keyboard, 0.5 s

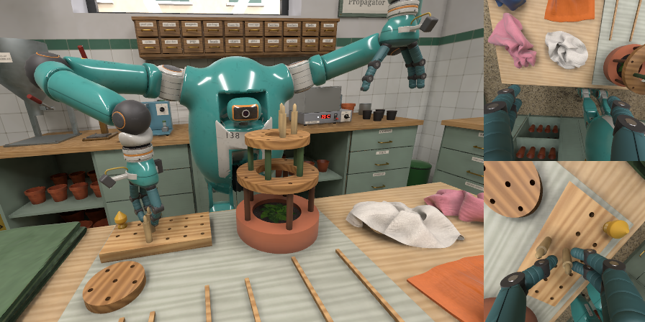R -230 281 480, -1 100 2, -73 -2 68, 19, tips 0 -19 146, 12 18 147, -12 17 146. L 380 3 611, 0 100 0, -98 0 -19, 126, tips 0 75 145, 12 -74 147, -12 -74 147. Base. Camera 1160, -1 30 95, 100 4 0

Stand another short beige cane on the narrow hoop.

R> x14 thumb 0 9 0 index 0 -8 0 middle 0 -7 0
